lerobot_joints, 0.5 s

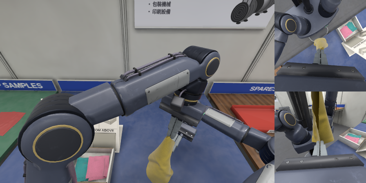R joints 48 63 72 92 -8 101 -100, 339 -144 1003, -75 59 -31, 61 79 0, 2. L joints -53 40 9 59 -10 112 -157, 299 -110 1167, -20 16 -97, 64 77 0, 1. Torso joints 484. Base. Camera 60 -2 1512, 80 0 -61, 0 -100 0
{"right_j1.pos": 48.3, "right_j2.pos": 62.9, "right_j3.pos": 71.5, "right_j4.pos": 92.1, "right_j5.pos": -8.2, "right_j6.pos": 101.3, "right_j7.pos": -99.6, "right_grip.pos": 2, "left_j1.pos": -53.0, "left_j2.pos": 40.3, "left_j3.pos": 9.2, "left_j4.pos": 59.1, "left_j5.pos": -9.7, "left_j6.pos": 112.3, "left_j7.pos": -157.4, "left_grip.pos": 1, "t1.pos": 484.0, "forward.pos": 0.0, "left.pos": 0.0, "turn_left.pos": 0.0}

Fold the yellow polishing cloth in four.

{"right_j1.pos": 48.0, "right_j2.pos": 62.2, "right_j3.pos": 71.7, "right_j4.pos": 90.9, "right_j5.pos": -8.8, "right_j6.pos": 102.4, "right_j7.pos": -99.7, "right_grip.pos": 0, "left_j1.pos": -53.2, "left_j2.pos": 40.3, "left_j3.pos": 8.4, "left_j4.pos": 59.1, "left_j5.pos": -9.1, "left_j6.pos": 111.7, "left_j7.pos": -153.7, "left_grip.pos": 0, "t1.pos": 483.9, "forward.pos": 0.2, "left.pos": 0.0, "turn_left.pos": 0.0}
